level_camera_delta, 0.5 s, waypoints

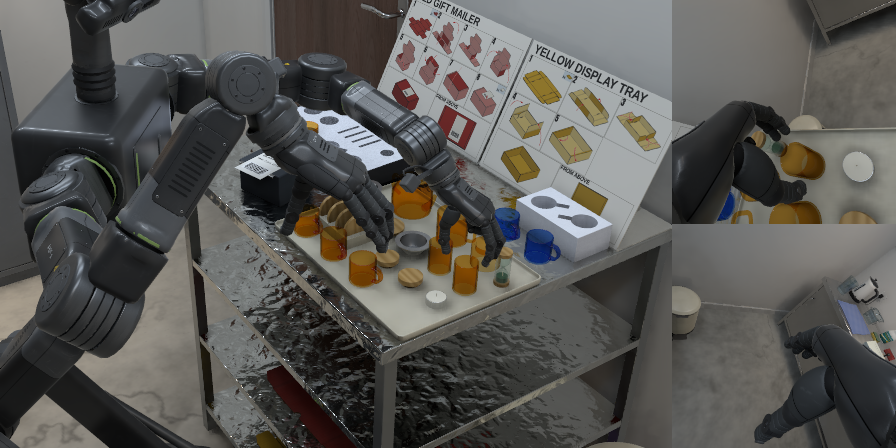R 1 622 975, 0 100 0, 99 0 -13, 96, tips 15 -12 123, 21 106 124, 4 106 125, -13 107 122, -28 104 102. L 238 950 1414, 0 100 0, -91 0 41, 60, tips 15 -9 124, 24 -84 125, 7 -84 125, -10 -40 66, -21 -39 59. Base. Camera 1036, 0 53 85, 100 0 0

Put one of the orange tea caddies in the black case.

R500500500 L502521500500500500490t500495500i500505500m500505500r500500500l500500500 B500500500
